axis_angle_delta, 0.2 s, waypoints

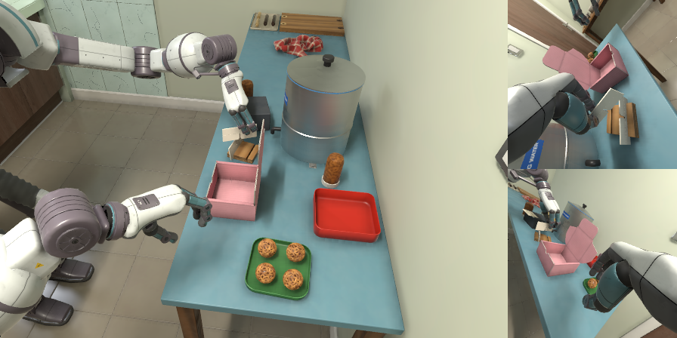R 739 -238 157, 29 24 -93, 71 59 37, 48, tips 21 24 153, 30 92 154, 6 93 154. L 822 208 105, 41 4 -91, -28 95 -9, 0, tips 22 -47 152, 30 -67 154, 5 -65 155. Base. Camera 915 -686 759, -6 73 -68, 99 11 4

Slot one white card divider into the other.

right position: 0.0 -0.1 0.0; rotation: 0.61 0.16 -0.77 0.6; gripper: 4.8; thumb: 0.0 0.0 0.0; middle: 0.0 0.0 0.0
left position: -0.4 -0.4 0.0; rotation: 0.01 0.02 -1.00 17.2; thumb: 0.1 -0.7 -0.2; index: 0.0 0.5 -0.2; middle: 0.0 0.3 -0.1
base: -0.1 0.0 0.0
